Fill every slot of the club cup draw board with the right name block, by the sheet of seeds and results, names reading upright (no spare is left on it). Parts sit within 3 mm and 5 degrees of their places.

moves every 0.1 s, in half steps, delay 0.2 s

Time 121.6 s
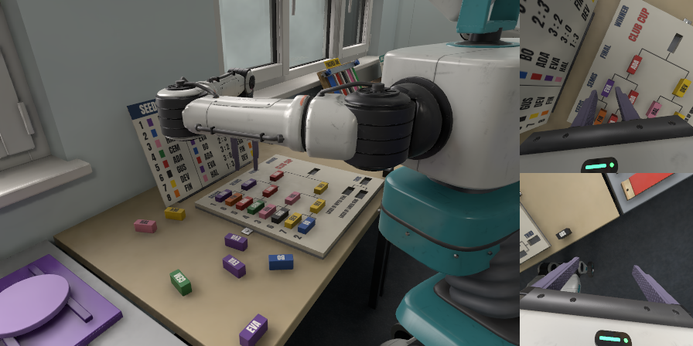C526 R646581496500600500595500530128e706534455 L484603470499598517600500504043e467536387

L395504429488418496500e485498452
L395506429489418494500e488502460
L395510429491418493500e490502461
L401514433492420492500
L421512446495436493500
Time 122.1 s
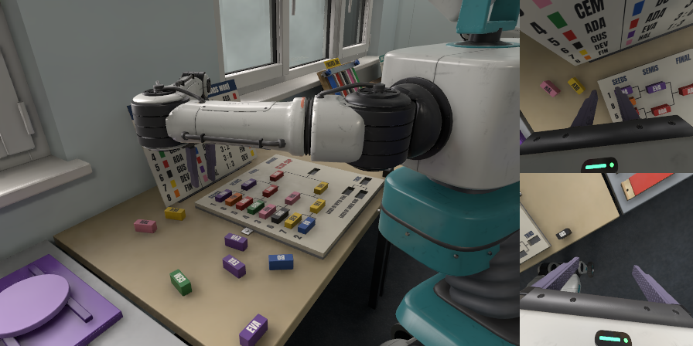C526 R646581496500600500595500530128e706534455 L454604450496600504567500574043e462535373

L443510461498454494500
L466512481499476498500
L488516496
L497512503
hold
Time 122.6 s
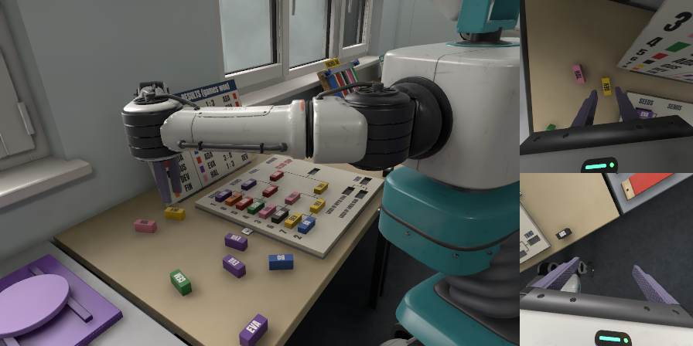C526 R646582496500600500595500530128e706534455 L438607439501600500528499596043e460537367

L500500500
hold
L500504500
L498524501
L498544501
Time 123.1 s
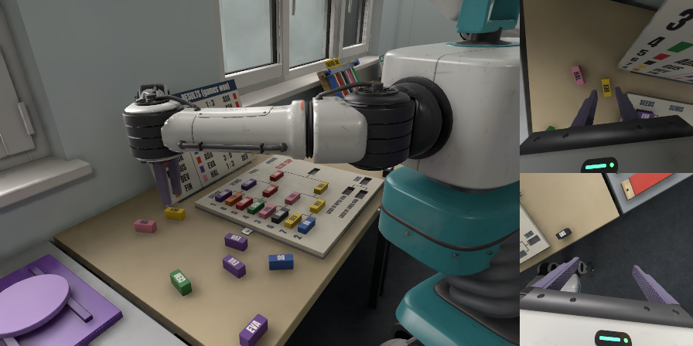C526 R646582496500600500595500530128e706534455 L438609439500600500529500596043e460538367

L500546500
L500538500500500500482
L500526500
L500516500
L500508500
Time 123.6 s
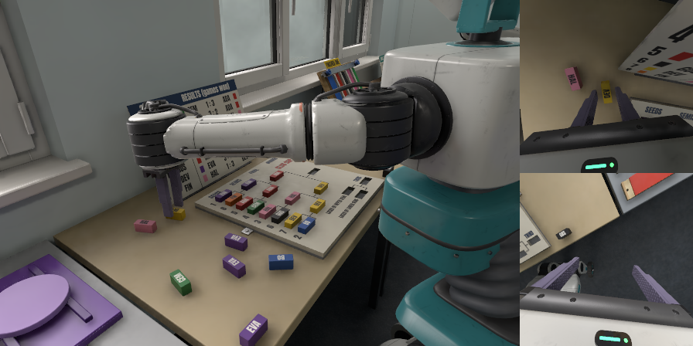C526 R646582496500600500595500530128e706534455 L438619439500600500529500596043e461541368

hold
hold
L500498500500500500475
hold
hold
